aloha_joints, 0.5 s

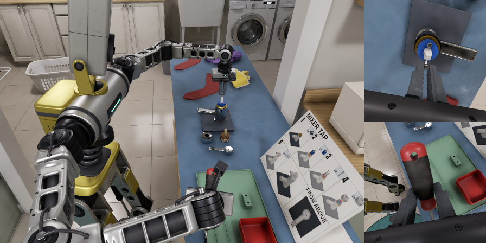R joints 101 66 -98 96 -45 70 -67, 448 -211 273, 0 71 -71, 100 0 1, 29. L joints 73 73 -69 78 84 -93 -73, 444 497 168, 1 0 -100, -98 -22 -1, 8. Torso joints 452. Base. Camera 456 -670 882, -14 77 -62, 98 18 0
[1.276, 1.268, -1.209, 1.368, 1.470, -1.625, -1.272, 0.07, 1.765, 1.147, -1.707, 1.678, -0.785, 1.227, -1.163, 0.27, 0.452, 0.000, 0.000, 0.000]

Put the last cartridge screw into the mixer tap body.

[1.246, 1.268, -1.216, 1.365, 1.469, -1.588, -1.273, 0.00, 1.766, 1.146, -1.707, 1.678, -0.785, 1.228, -1.163, 0.17, 0.452, 0.000, 0.000, 0.000]
